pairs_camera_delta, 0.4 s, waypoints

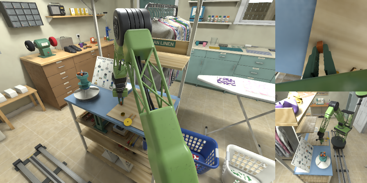R -134 103 1027, 0 84 54, 100 -2 3, 13. Base. Head -17 33. Camera 667, 0 -84 -55

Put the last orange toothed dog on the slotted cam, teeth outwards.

position x=-70 y=-110 z=-38 rotation rx=+0.1 ry=-21.3 rz=-13.9 grip=-13 | base forward=+0 left=+0 turn_left=+0.0
